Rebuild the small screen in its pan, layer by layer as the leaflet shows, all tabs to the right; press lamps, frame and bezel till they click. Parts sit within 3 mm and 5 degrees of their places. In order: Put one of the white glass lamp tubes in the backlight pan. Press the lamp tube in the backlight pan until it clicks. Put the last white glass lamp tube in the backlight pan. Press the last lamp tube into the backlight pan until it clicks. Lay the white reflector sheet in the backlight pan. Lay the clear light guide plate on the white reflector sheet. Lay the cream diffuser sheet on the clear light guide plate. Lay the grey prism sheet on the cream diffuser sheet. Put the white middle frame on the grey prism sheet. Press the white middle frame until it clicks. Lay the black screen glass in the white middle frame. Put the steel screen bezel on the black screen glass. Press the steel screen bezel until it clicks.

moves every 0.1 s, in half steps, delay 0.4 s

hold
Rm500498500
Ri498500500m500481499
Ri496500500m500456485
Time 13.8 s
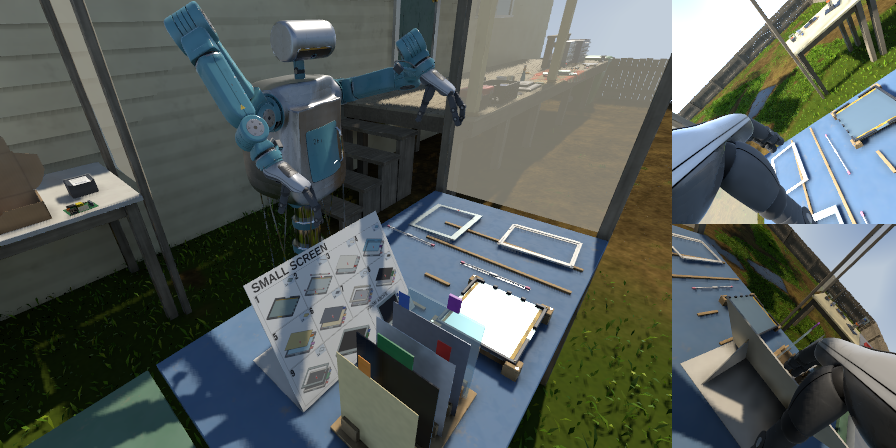C530 R476600437500600500585500447096t515488623i521606624m504606625e419498479 L576562507500600500415500553096t515512623i521394624m504394625e567540588

Ri495500500m501445462
Rm502458456
Ri498500500m502482468
hold
Rm500499493
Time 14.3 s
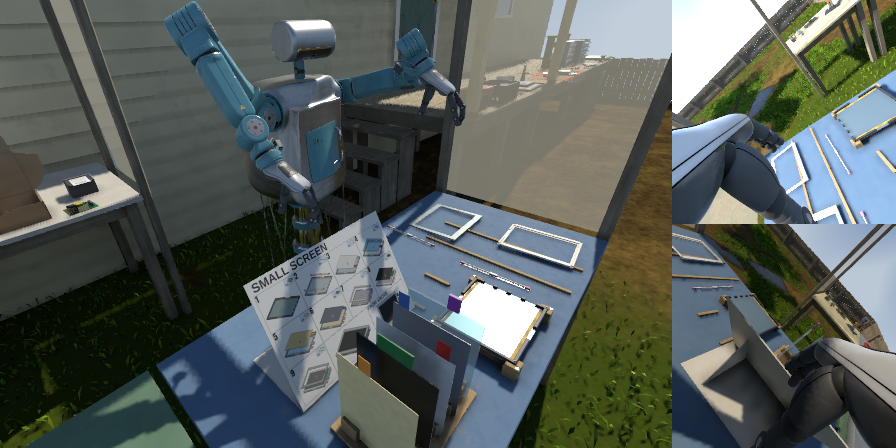C530 R476600437500600500585500447081t515488623i518606624m504562610e419498479 L576562507500600500415500553096t515512623i521394624m504394625e567540588

hold
hold
R500498498500502498500m500500499
R497496494500504498500
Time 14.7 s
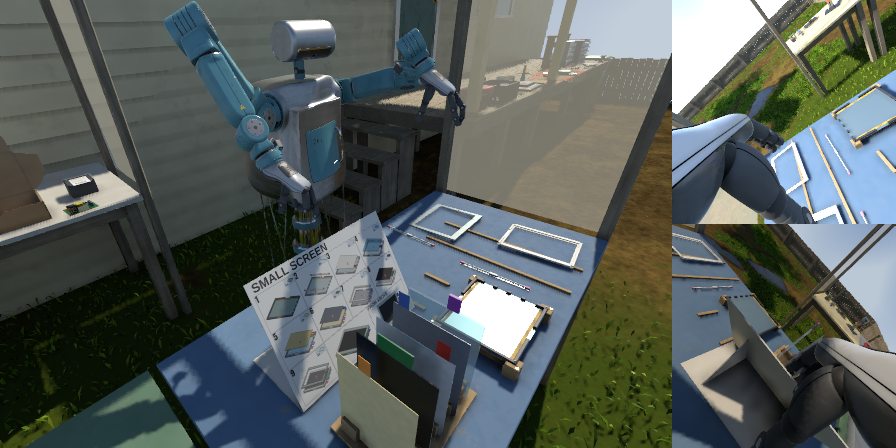C530 R476600437500600500585500447072t515488623i516605624m506544577e419498479 L576562507500600500415500553096t515512623i521394624m504394625e567540588

R496492489499506496500
R495488485497510494500
R493488483497512492500
R491486481498514490500
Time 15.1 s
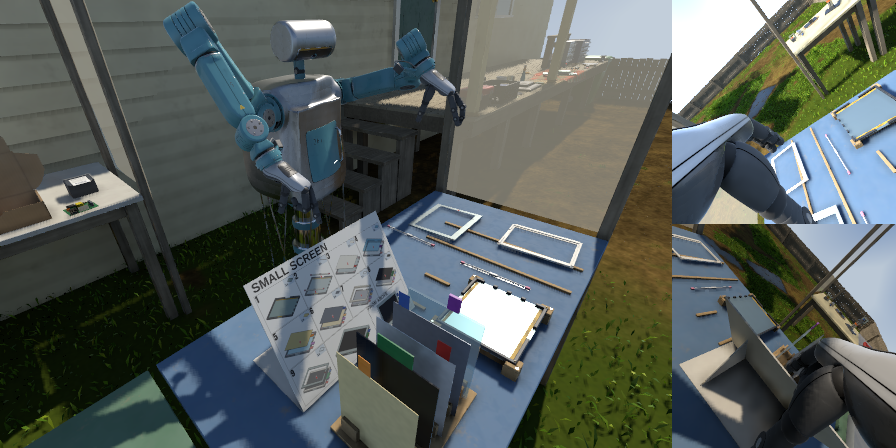C530 R476600437501600500584499446072t515488623i516605624m506544575e418499479 L576562507500600500415500553096t515512623i521394624m504394625e567540588

R490484477498518488500
R492484477499520486500
R490486477499520486500
R490486479501520486500e441540500
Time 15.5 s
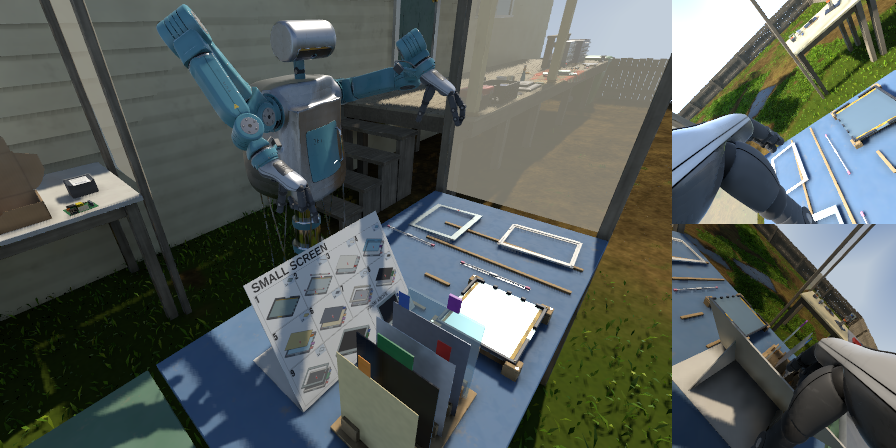C530 R475597433506600498579494439072t515488623i516605624m506544575e412500480 L576562507500600500415500553096t515512623i521394624m504394625e567540588

R491488481503522483500
R493490483505522483500e443552498
R497492484507520482500e451554497
R502494489509518484500e454560494
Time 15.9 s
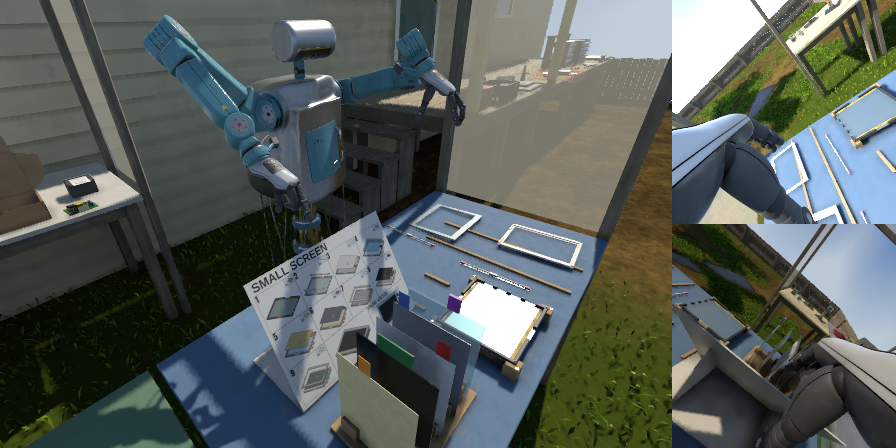C530 R473594428516599496568486428072t515488623i516605624m506544575e401507480 L576562507500600500415500553096t515512623i521394624m504394625e567540588

R509496494511516484500e457568489
R514496498513514483500e463572486
R520496500516512485500e471572483
R527496505516508487500e482574479
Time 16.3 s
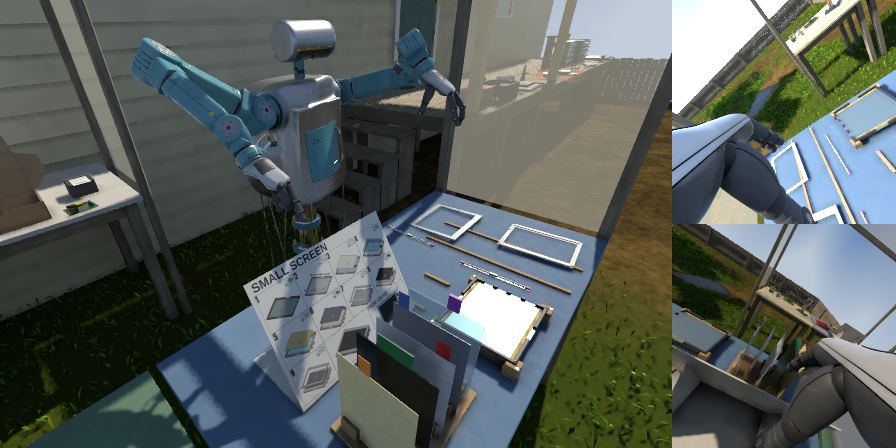C530 R473592425529596498554482418072t515488623i516605624m506544575e390519480 L576562507500600500415500553096t515512623i521394624m504394625e567540588

R534494510514504489500e489574475
R539490513515500491500e499572472
R542484519513496494500e509564470
R545480522513492494500e517558469
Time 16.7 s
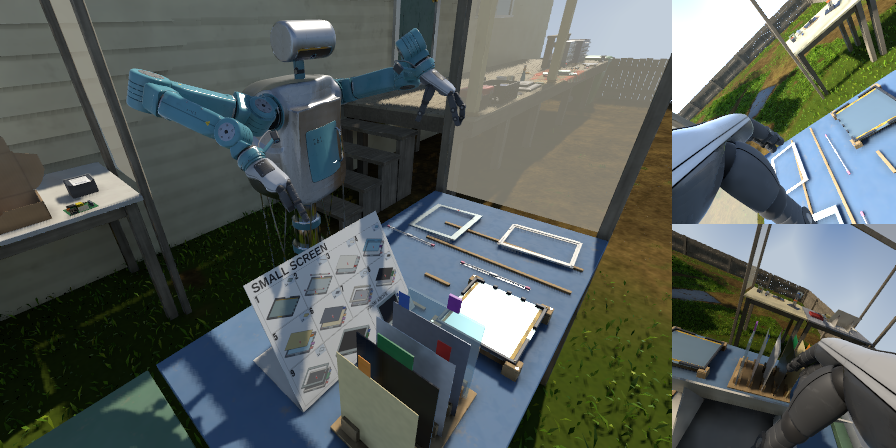C530 R478591426539592506545486412072t515488623i516605624m506544575e384534476 L576562507500600500415500553096t515512623i521394624m504394625e567540588

R547474526511488496500e526554465
R548468532508486501500e530542464
R547462536505482503500e538530463
R544458539503480504500e544524462
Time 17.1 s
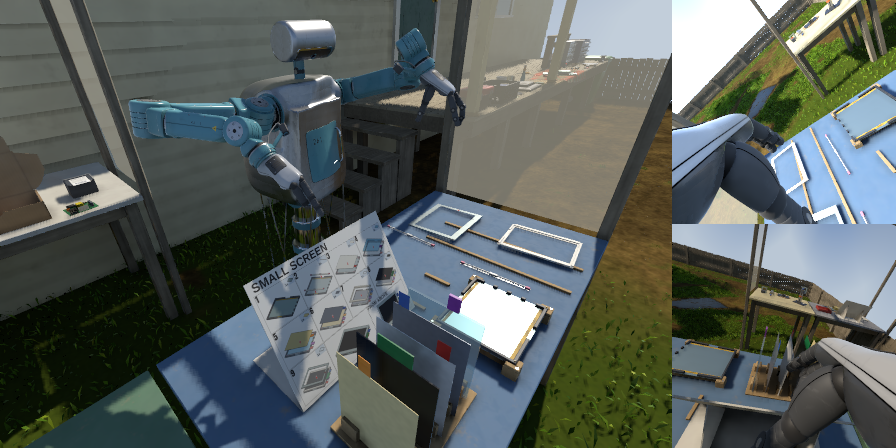C530 R487588430544588516547493412072t515488623i516605624m506544575e385549470 L576562507500600500415500553096t515512623i521394624m504394625e567540588

R538452540501480504500e542516464
R532448541497478507500e545502468
R526446542494478509500e544492472
R520444541492478510500
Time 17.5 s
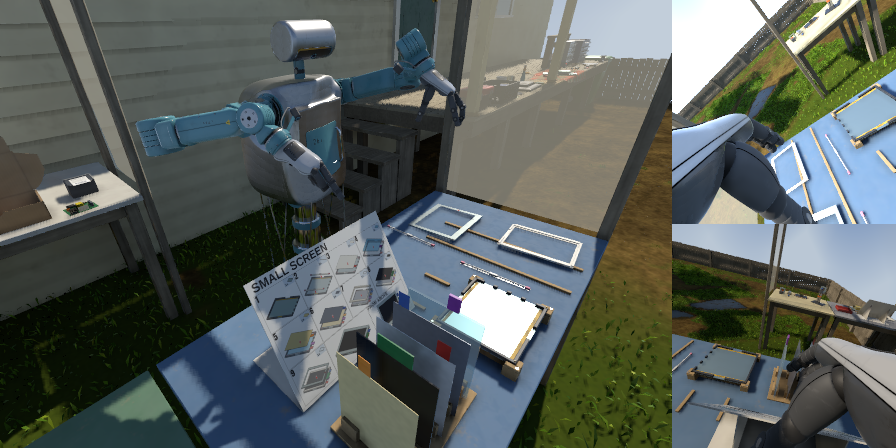C530 R496580438540588525558497418072t515488623i516605624m506544575e393556462 L576562507500600500415500553096t515512623i521394624m504394625e567540588

R513444540490480512500
R507446537488482512500e542476482
R500448536488482512500e536472487
R494448534486484513500e527462493 Le498498500
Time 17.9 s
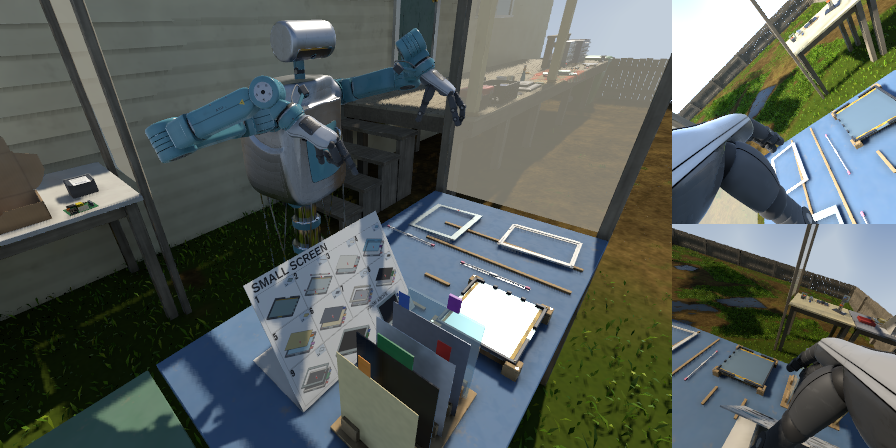C530 R502569447531591527570498428072t515488623i516605624m506544575e402555456 L576562507500600500415500553096t515512623i521394624m504394625e567540588

R489452530484486513500e520458498
R485452527484488513500
R484454523484490513500
R484458521486492511500e514466501
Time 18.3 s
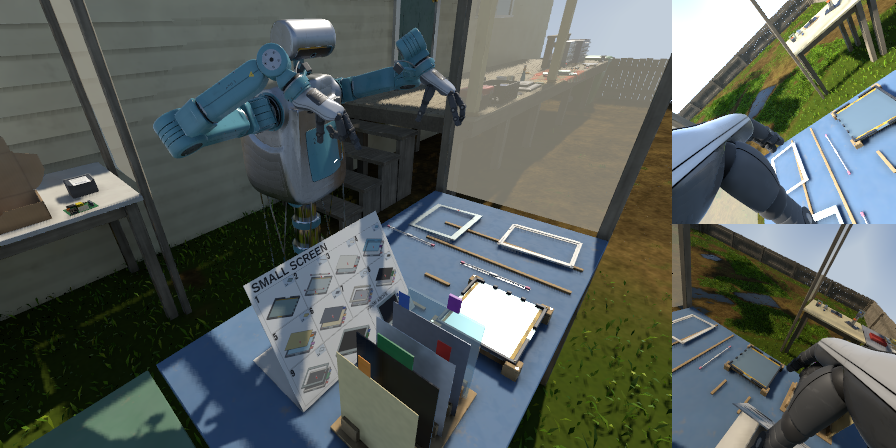C530 R501557454519596522579498438072t515488623i516605624m506544575e410549452 L576562507500600500415500553096t515512623i521394624m504394625e567540588

R481464520488494510500e507462507
R481468518488496510500
R482472513487498508500
R486478511491498508500
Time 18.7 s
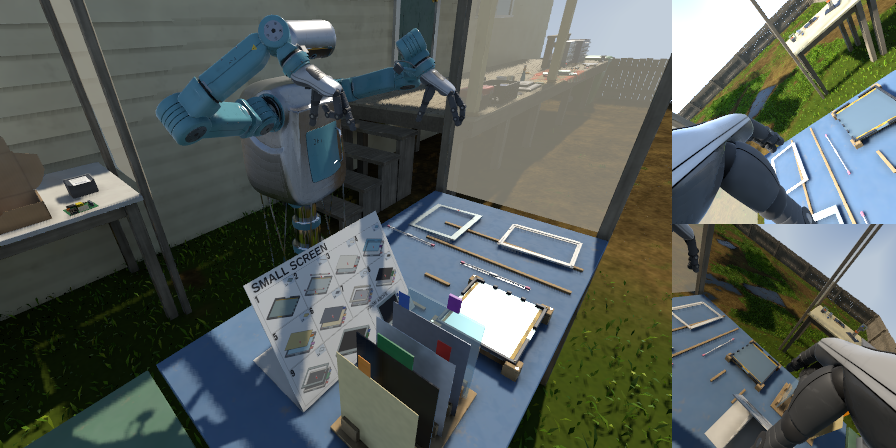C530 R498548459509599511583499445072t515488623i516605624m506544575e414541452 L576562507500600500415500553096t515512623i521394624m504394625e567540588

R489482508493498505500
R491488506495498505500e499484506
R493492505
R496496503498500500500
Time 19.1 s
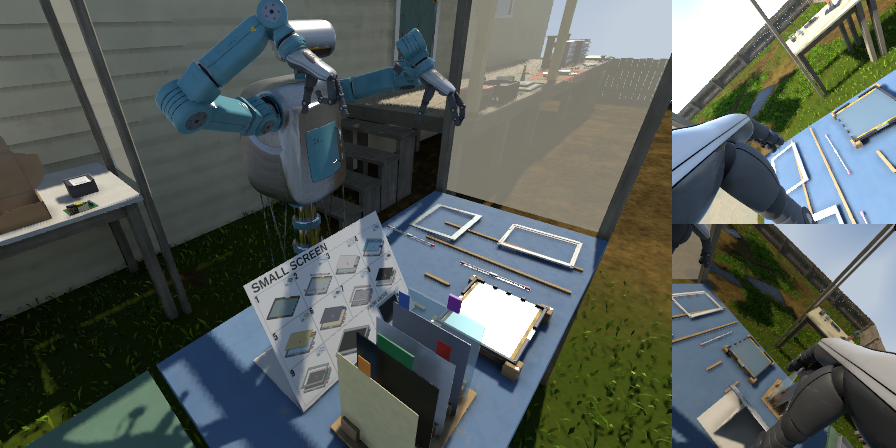C530 R494542462502600503584500446072t515488623i516605624m506544575e415535454 L576562507500600500415500553096t515512623i521394624m504394625e567540588

hold
hold
hold
R501514494500510500500t500505501i499495501 L495526515503508504500t500495501i500505501m500506500
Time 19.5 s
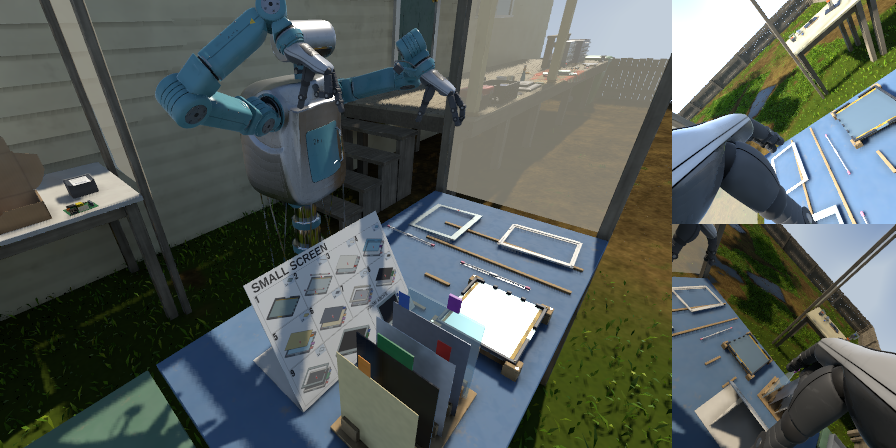C530 R492540463500600500585500447072t515488623i516605624m506544575e415533454 L576562507500600500415500553096t515512623i521394624m504394625e567540588

R501532486500522500500t500511501i499489501 L488554533506516509500t500489501i500511501m500511500
R502546479500530500500t500512501i500488501 L484576548506520511500t500489501i500512501m500512500
R502554477500534500500t500511499i500487495 L480586556506524513500t500488500i500512500m500512500
R498558476500536500500t500510494i500487488 L474590560508524513500t500488500i500511500m500512500
R496560476500538500500t500512487i501487483 L472588560508522513500t500488500i500511500m500512500
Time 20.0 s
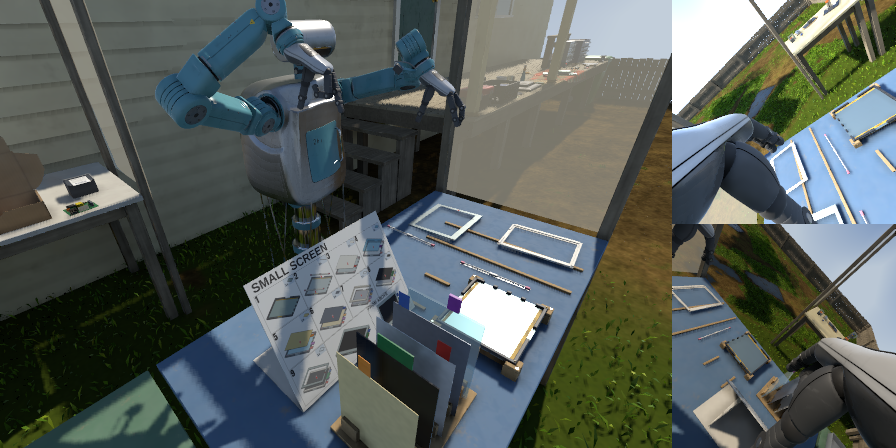C530 R492542462500600500582500443067t515491624i515602625m506544575e415534454 L575566509498600501417498556096t515509624i521398625m504397625e569544591

R494564479500538500500t500512484i501490487 L472588560508520511500t500487500i500511500m500512500e517550562
R492568479500536500500t500510488i501490494 L473588562506518509500t500489500i500510500m500511500
R490570479500536500500t501511494i501490499 L471588564506516509500t500492499i500505499m500503499
R488574480500538500500t501510498i500495500 L471586562506516509500t500501500i500502500m500501500
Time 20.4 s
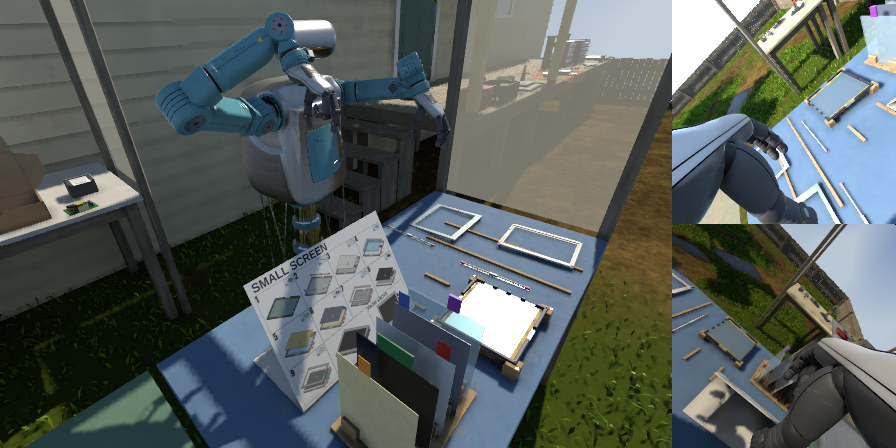C530 R492554457500600500565500424042t516506621i515583617m506544575e414539453 L570584521490599507428488569066t515494624i521414626m504413625e576557604

R486582480500538500500t502510499i501495500 L470586560506516509500t500499500i500502500m500502500
R486588480500536500500t500499499i500498499m500500499 L469586563505514507500t500490499i500508499m500505500
R486594476500534500500t500503497i501491496m500500497e498522498 L469586563503512506500t500499500i500502500m500501500
R485598474498532500500t499498500i500498500m501500500e500520498 L467586563503510506500t500493499i500505499m500503499
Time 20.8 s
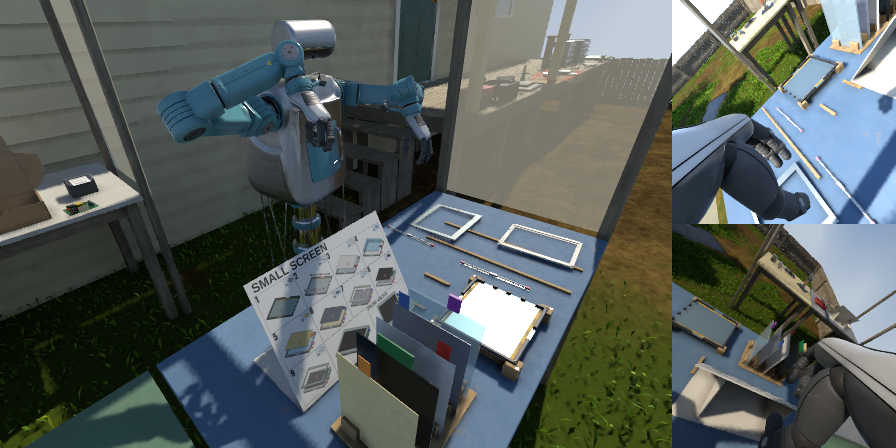C530 R490569452500600500542500409022t516520607i517570608m506544575e413544452 L564603535485598513439481577043t515481624i521424625m504423625e577568618

R484602477498528500500t500502500m500500501e500522498 L467586563503508506500t500504500i500497500m500499500
R482602481500522500500t501501501i500501502 L466586561503508504500i500497500
R483586485500514500500t501508498i501492497m500500498 L466586561503508504500t500504501m500499501
R486564490500508500500t501501500i500501500m500500501 L464586561500506502500e476528557
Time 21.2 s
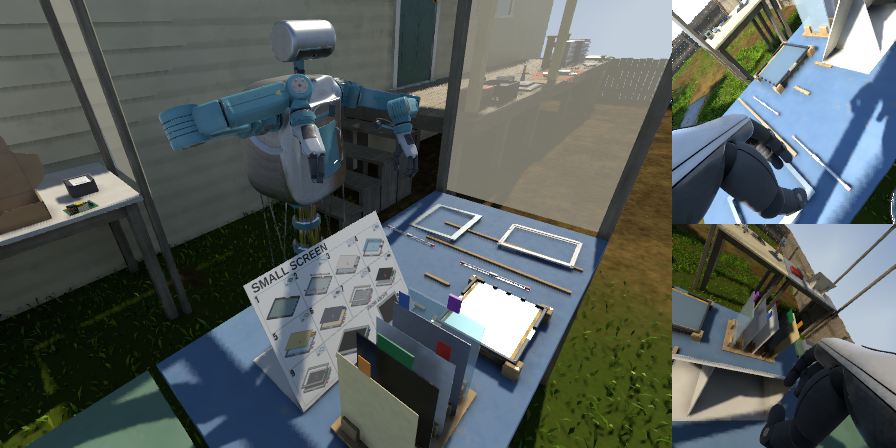C530 R487588448500600500516500401014t517525605i518564606m506543573e413549451 L557621548482597517448476582036t515478624i521428625m504426625e575577631

R491534496t500501500i499502500m500500501 L464586561500504502500e473526556
Rt500498501 L464586561500504500500e471526552
R500500500i500501501 L464588559
L464588559
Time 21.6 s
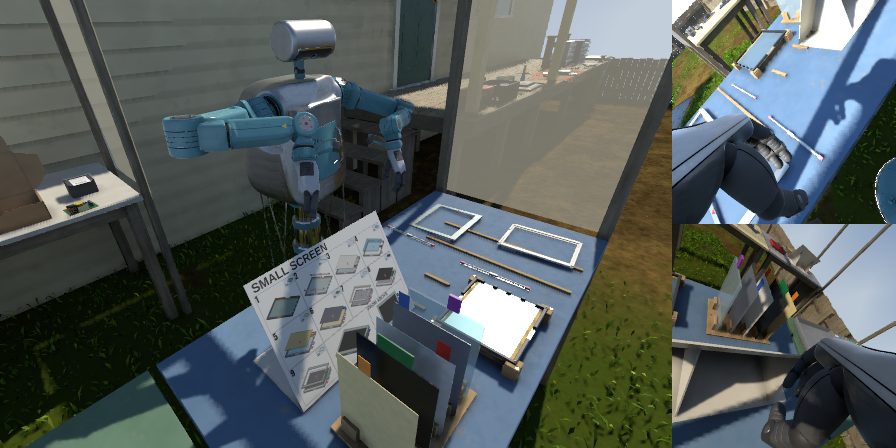C530 R484608444500600500502500400008t517529605i518561606m506543573e412554451 L549639561481596520453473584040t515481624i521426625m504425625e570585644

L464588559498498498500
L462588560
L462586560497498496500
L464588559495496495500
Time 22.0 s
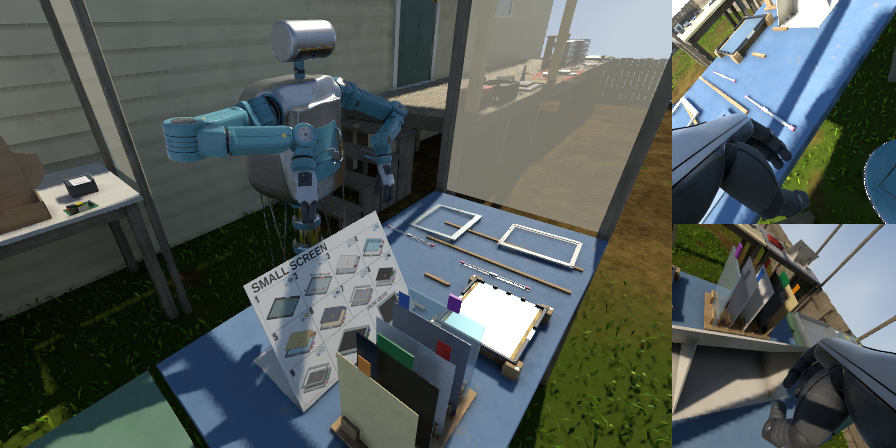C530 R483611443500600500501500400011t517528606i517565608m506543575e412554451 L542658574481596520455473585041t515481625i521426625m504425626e564591654

L464588557495492495500
L464588559495490495500e460526524
L464588559495490493500
L464588559492490491500
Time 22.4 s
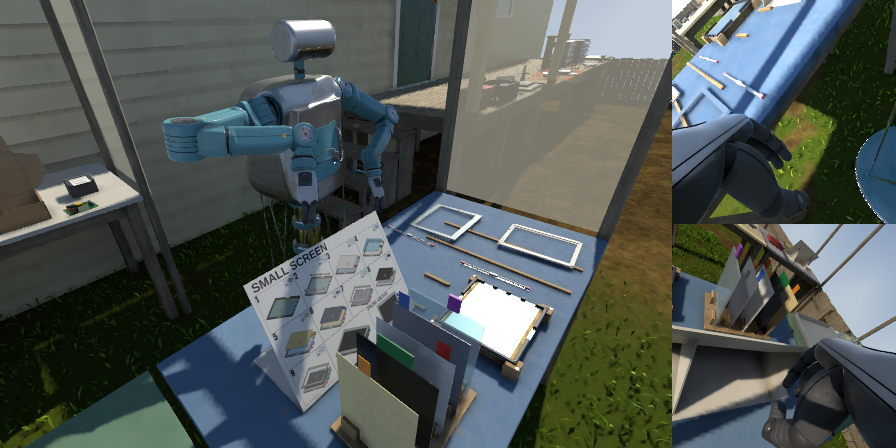C530 R483611443500600500501500400011t517528606i518565608m506543575e412554451 L534677587483597518453476585041t515481625i521425625m504425626e555596663

L464586559492486489500
L466586561492484487500
L467584565489482486500e434540508
L467580567489480486500e435540500
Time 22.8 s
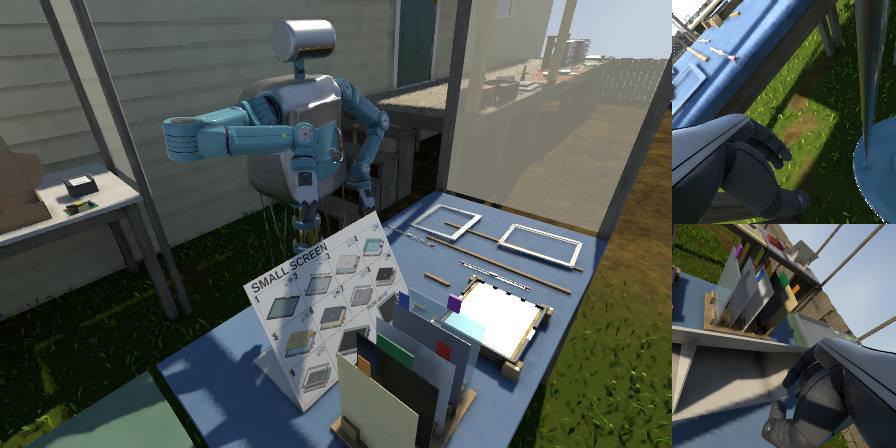C530 R483611443500600500501500400011t517528606i518565608m506543575e412554451 L526696599486598513447481582041t515481625i521425625m504425626e545603668

L474568558490480488500
L480552544492484489500
L490528524495490493500
hold
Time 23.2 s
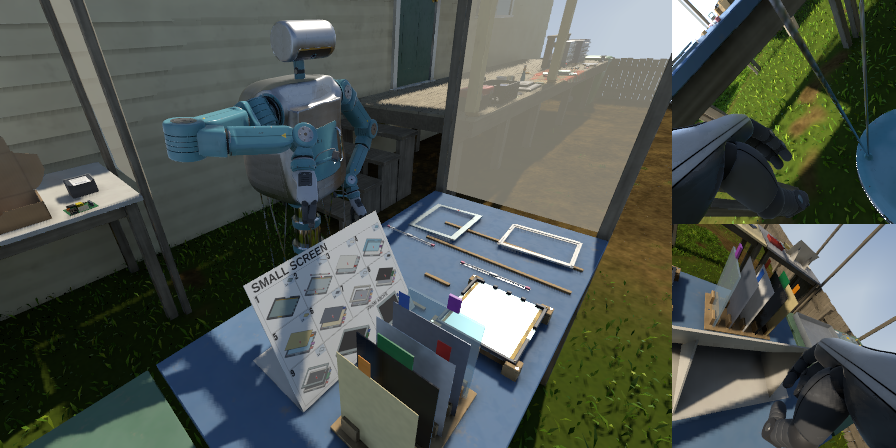C530 R483611443500600500501500400011t517528606i518565608m506543575e412554451 L519715613494600505435492576040t515481625i521425625m504425626e531611670

hold
hold
L500498500
R500490500e500502500 L500490500e484488511
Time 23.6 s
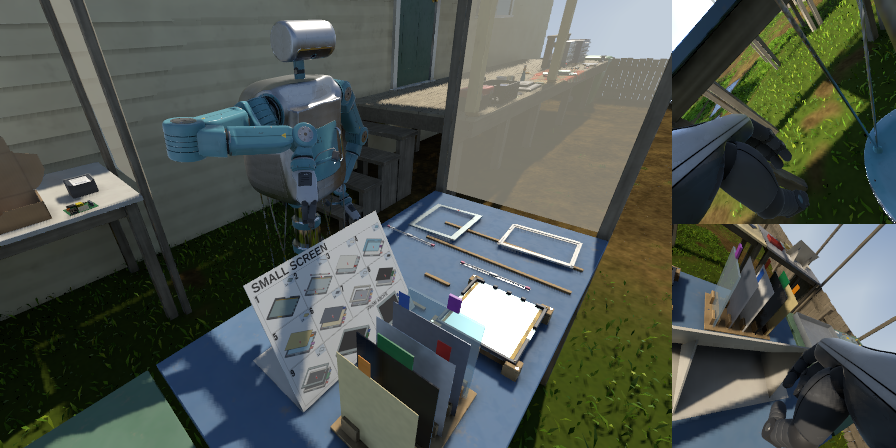C530 R483610443500600500501500400011t517528606i518565608m506543575e412554451 L516724620500600500428500569040t515481625i521425625m504425626e523615668

R500474500e498492500 L500476500e463472521
R498460500e498480502 L500460500e456456524
R498448500e498472502 L500448500e458448524
R500446500e498468502 L500446500e459448522
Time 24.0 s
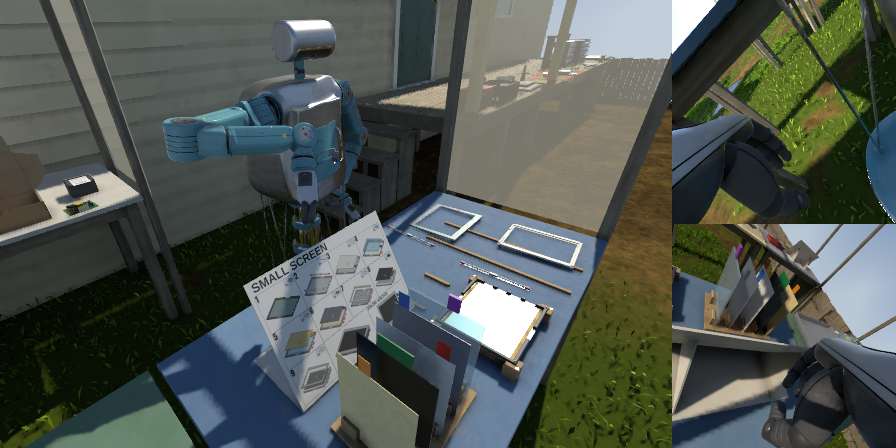C530 R483610443500600500501500400011t517528606i518565608m506543575e412554451 L516723620500600500428500569040t515481625i521425625m504425626e522615669

R502454500e500468502 L500454500e464454515
R502462500e502470500 L500460500e465460508
R500464500e500472502 L500464500e463460507
R500472500e500474502 L498472500e457466500
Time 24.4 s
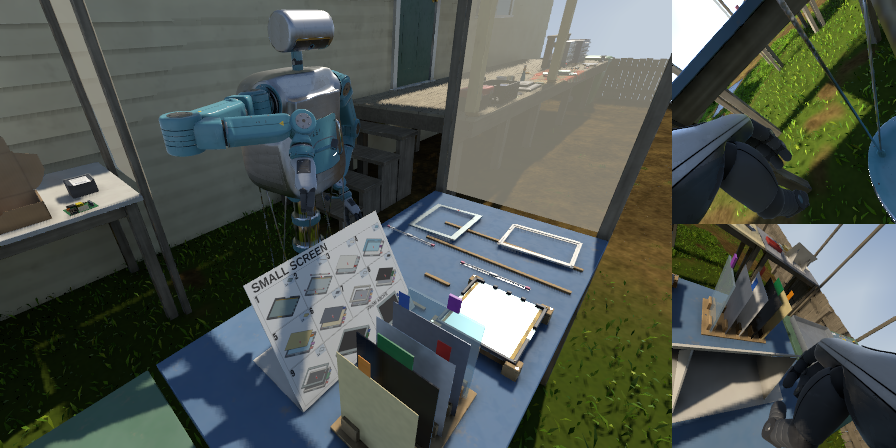C530 R483599443500600500501500400011t517528606i518565608m506543575e411549452 L516713620500600500428500569040t515481625i521425625m504425626e513604675

R500488500e500490502 L498486500e461480497
Le475494498
hold
hold
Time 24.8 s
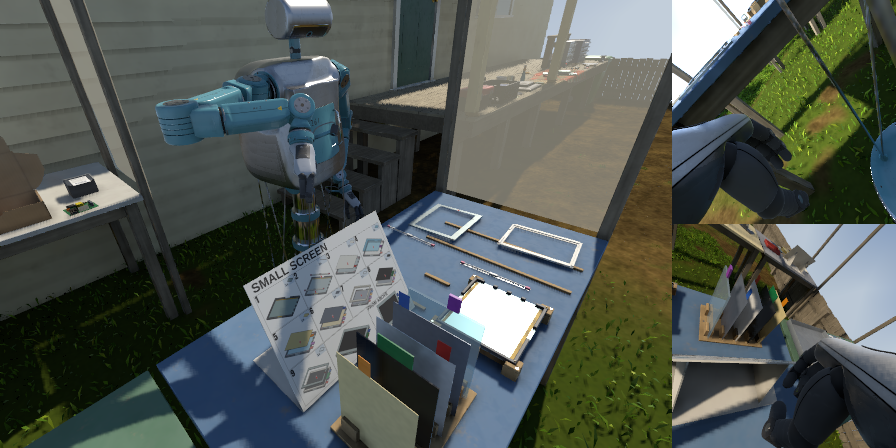C530 R483592443500600500501500400011t517528606i518565608m506543575e411543452 L516705620500600500428500569040t515481625i521425625m504425626e505596676

hold
hold
B500505501
B501512503
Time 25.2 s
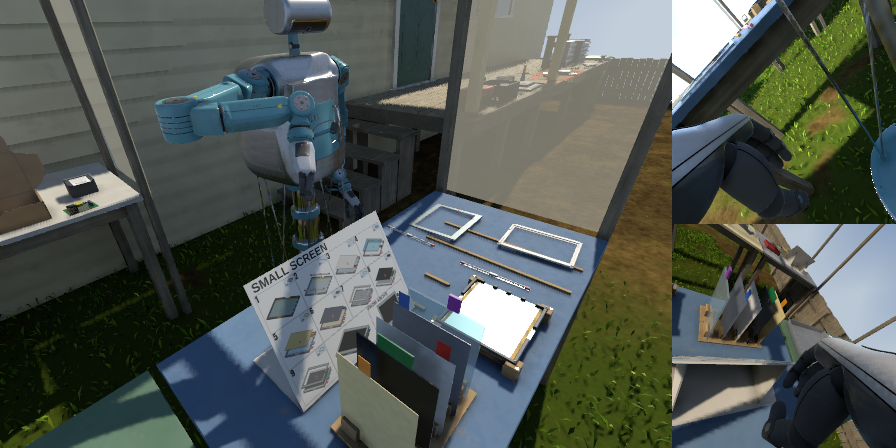C530 R483592443500600500501500400011t517528606i518565608m506543575e411543452 L516705620500600500428500569040t515481625i521425625m504425626e502595675

B502521506
B503530508
B504538509
B504545511
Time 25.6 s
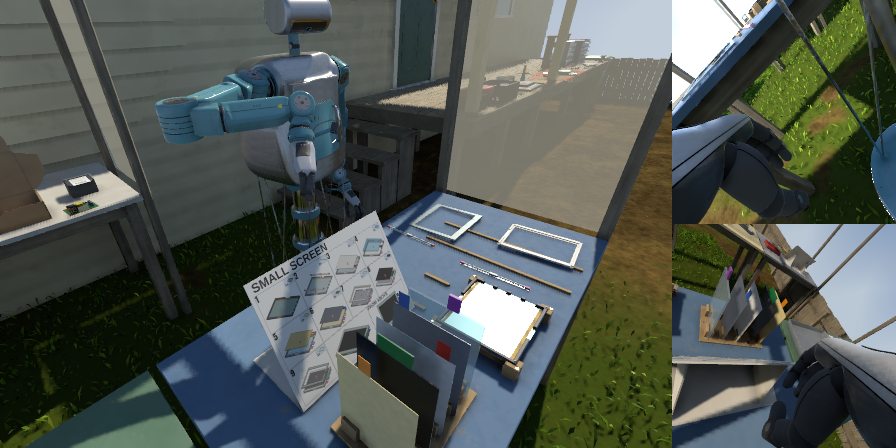C530 R485592445500600500502500400011t517528606i518565608m506543575e413543454 L517705622500600500428500569040t515481625i521425625m504425626e503595678

B504551513
B505556514
B505560515
B505564516
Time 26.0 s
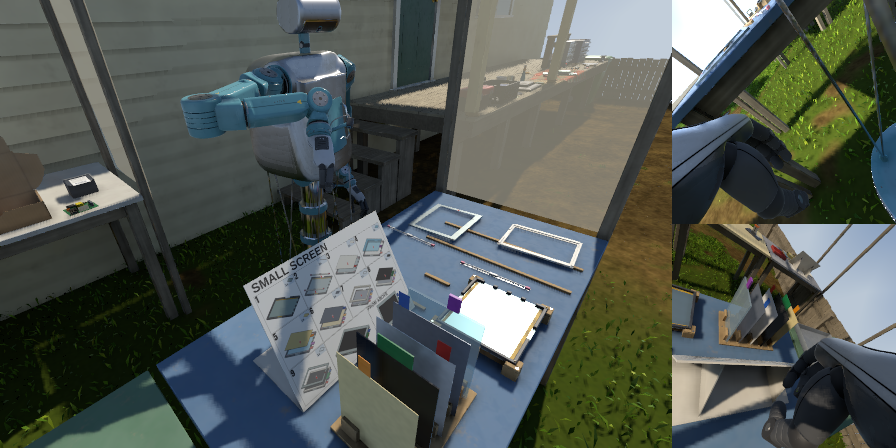C530 R499592459500600500505500400011t517528606i518565608m506543575e426543466 L526705637500600500426500567040t515481625i521425625m504425626e510595692

B505566517
B506567517
B506567517
B505566517
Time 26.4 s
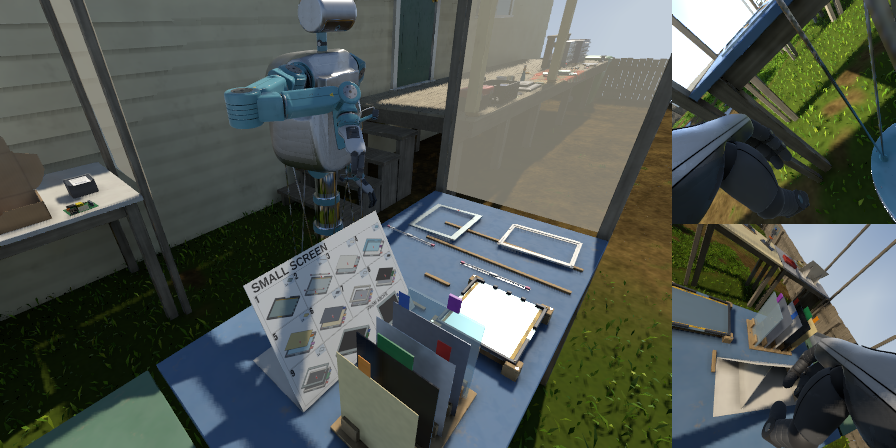C530 R520592483500600500509500400011t517528606i518565608m506543575e448543486 L539705662500600500423500563040t515481625i521425625m504425626e521595716

B505563516
B505559515
B505555514
B504550513
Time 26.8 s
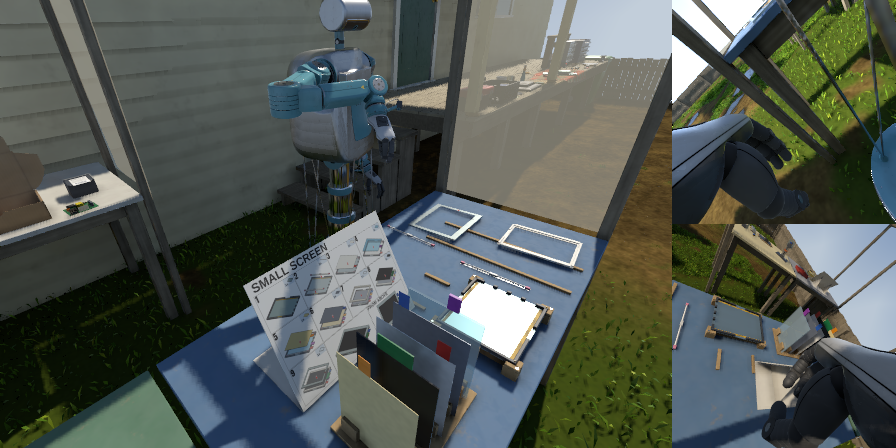C530 R543592511500600500515500401011t517528606i518565608m506543575e471543510 L552705691500600500419500559040t515481625i521425625m504425626e531595743

B504544511
B503536509
B503528507
B502520505
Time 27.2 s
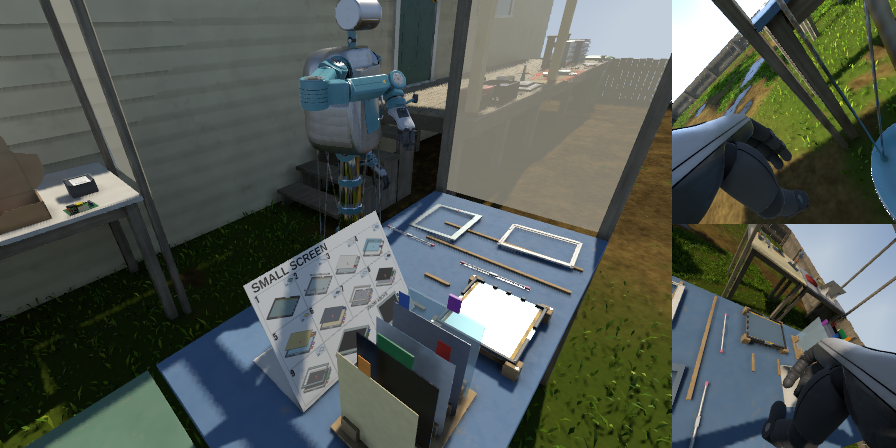C530 R561592535500600500519500402011t517528606i518565608m506543575e489543531 L562705715500600500417500556040t515481625i521425625m504425626e539595767

B501512503
hold
hold
hold
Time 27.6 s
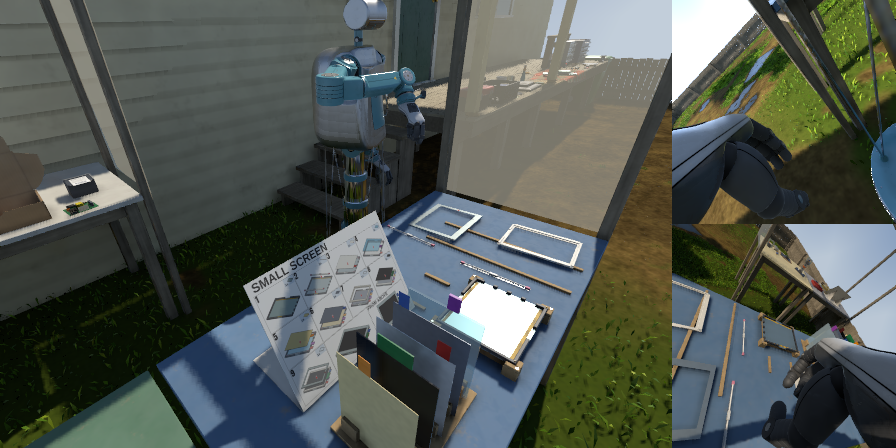C530 R570591548500600500521500402011t517528606i518565608m506543575e498543542 L567705728500600500416500554040t515481625i521425625m504425626e542595779

hold
hold
hold
hold
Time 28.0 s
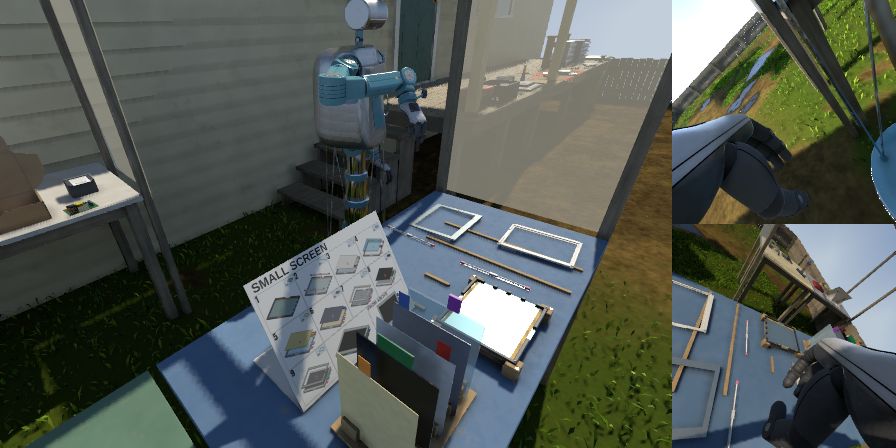C530 R571592549500600500521500402011t517528606i518565608m506543575e498543543 L567705729500600500415500553040t515481625i521425625m504425626e542595780

R498526490500510500500
R495554485500522500500
R494574479500530500500
R493584473500536500500
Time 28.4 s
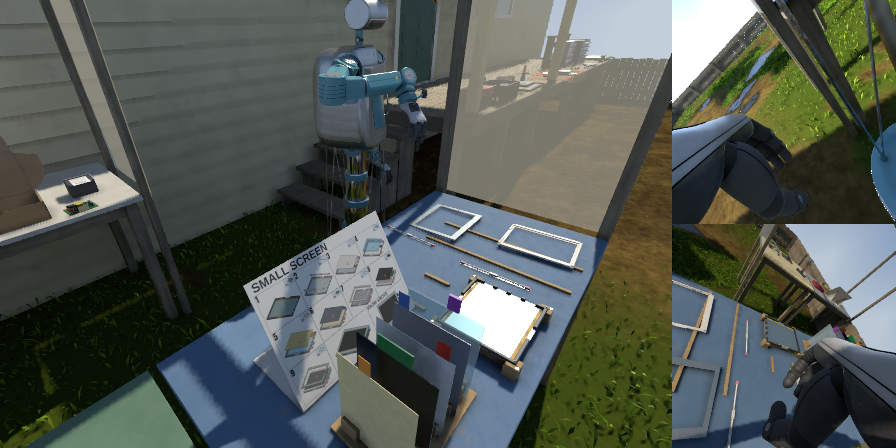C530 R571592549500600500522500402011t517528606i518565608m506543575e498543543 L567705729500600500415500553040t515481625i521425625m504425626e542595780

R493590473500538500500
R493590473500538500500
R493590473498536500500
R493590473498536500500
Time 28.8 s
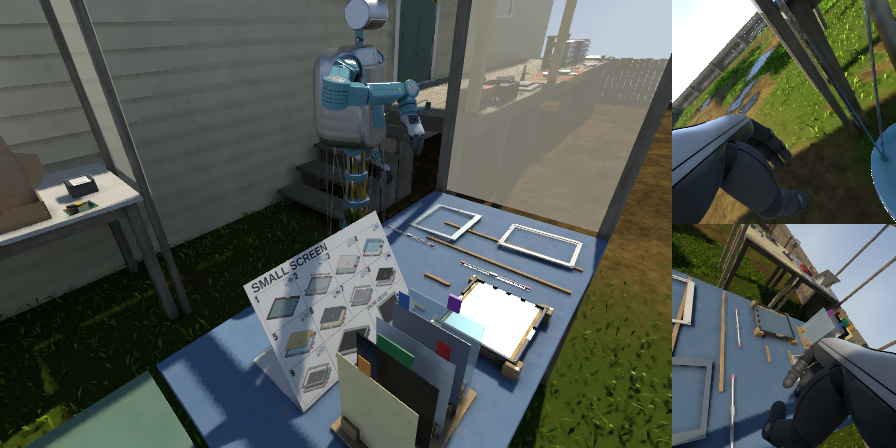C530 R570606545500600501501501400011t517528606i518565608m506543575e502548543 L567705729500600500415500553040t515481625i521425625m504425626e542595780

R493590473498538498500
R493590473500538498500e532538510
R493588473500536500500
R493588473500536500500
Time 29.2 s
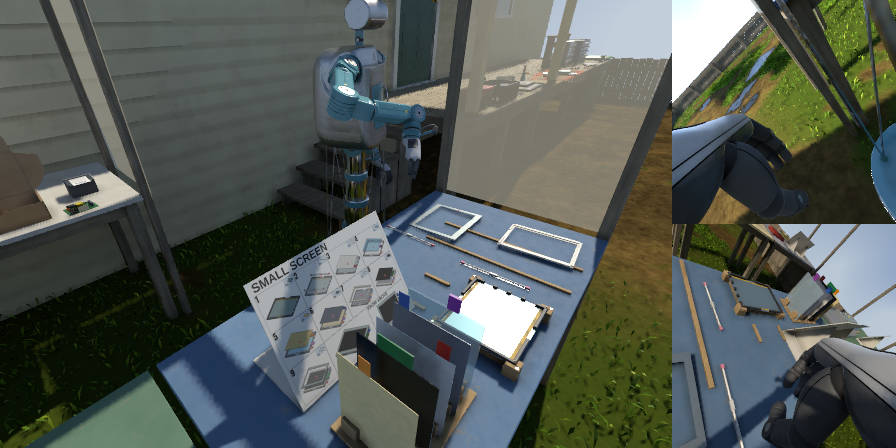C530 R568626539500600500474500404011t517528606i518565608m506543575e508556544 L567705729500600500415500553040t515481625i521425625m504425626e542595780

R493590473498538500500
R493586473498536500500
R494572477500530500500
R495556483500524498500
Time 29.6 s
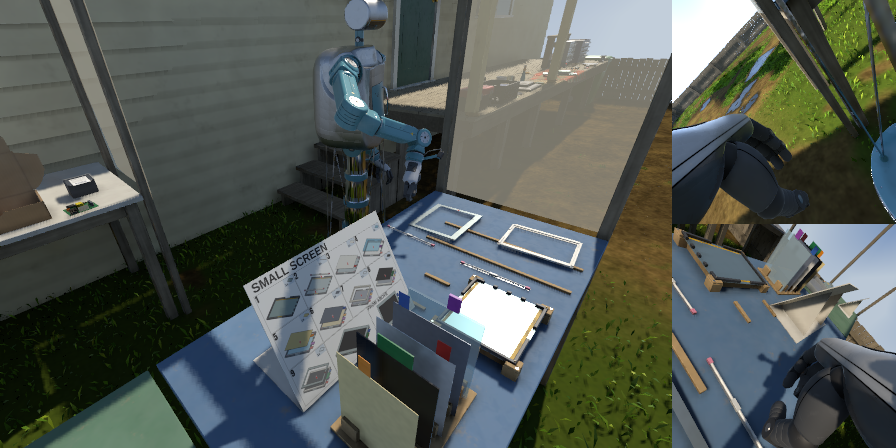C530 R567645533500600501448500415011t517528606i518565608m506543575e515565547 L567705729500600500415500553040t515481625i521425625m504425626e542595780

R496530491
R498510498498504500500
R500500500
hold
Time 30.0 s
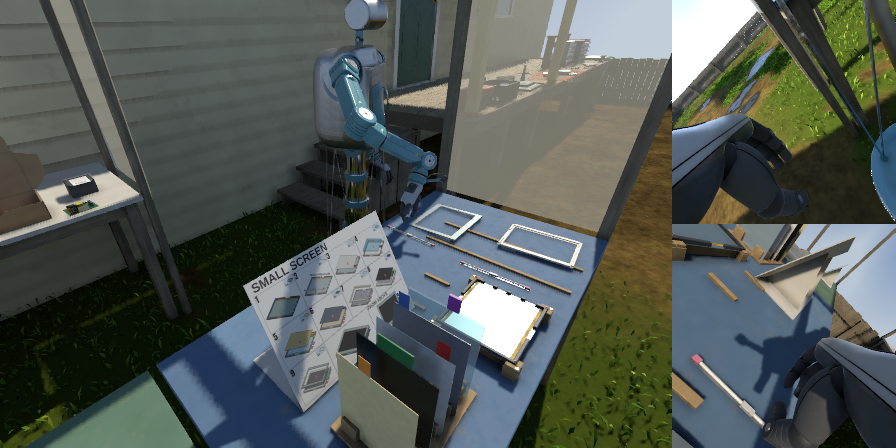C530 R565661528500600501430500429011t517528606i518565608m506543575e522575553 L567705729500600500415500553040t515481625i521425625m504425626e542595780

hold
hold
hold
R502498498
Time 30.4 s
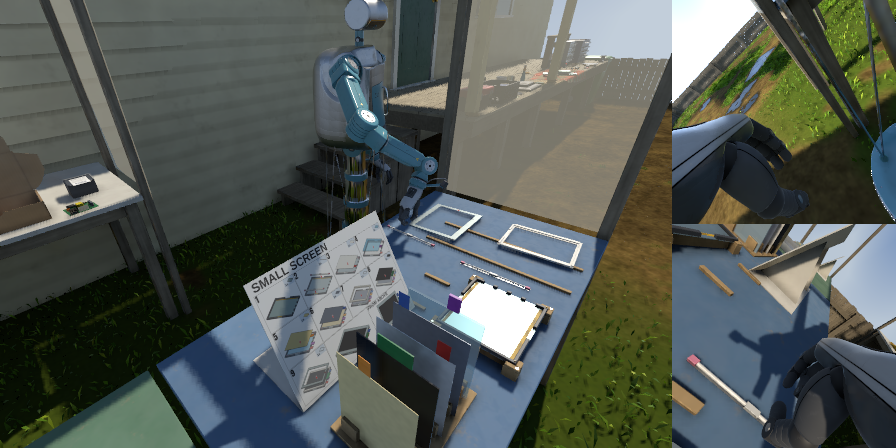C530 R565662528500600500428500430011t517528606i518565608m506543575e523576553 L567705729500600500415500553040t515481625i521425625m504425626e542595780

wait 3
R505530503
R509558506
R509558506
R505544503500500498500e524518520
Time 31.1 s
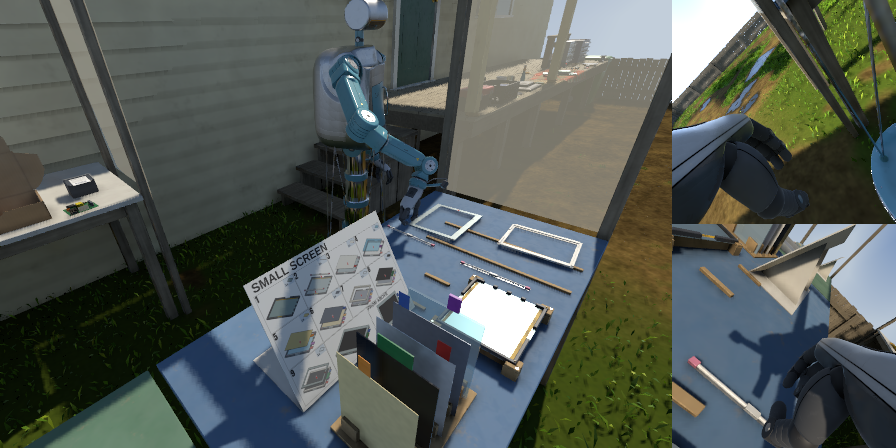C530 R565662527500600500428500430011t517528606i518565608m506543575e523575553 L567705729500600500415500553040t515481625i521425625m504425626e542595780

R500538502
R500532500
R500520502
hold
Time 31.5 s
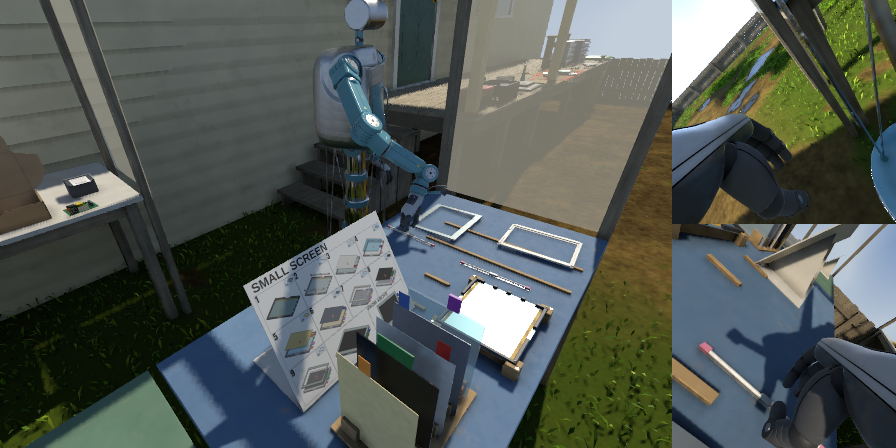C530 R567672528500600500428500430011t517528606i518565608m506543575e529581559 L567705729500600500415500553040t515481625i521425625m504425626e542595780

hold
hold
hold
hold
